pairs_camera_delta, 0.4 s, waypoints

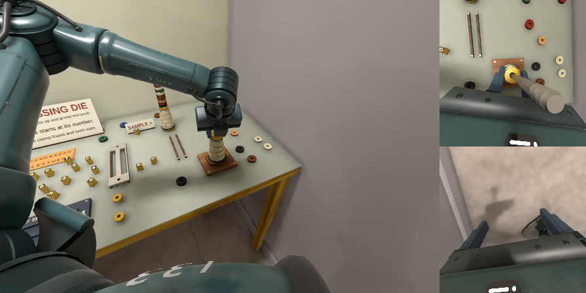R 324 895 434, -3 86 51, -83 26 -49, 110. L -10 -40 538, -7 35 94, 99 -11 12, 33. Base. Head 21 42. Camera 1275, 0 -74 -67

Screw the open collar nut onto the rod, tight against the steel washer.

R: position x=+0 y=+0 z=+0 | L: position x=+0 y=+0 z=+0 rotation rx=+0.5 ry=+33.6 rz=+30.4 grip=-8 | base forward=+0 left=+0 turn_left=+0.0 | head pan=+0.0 tilt=-0.1
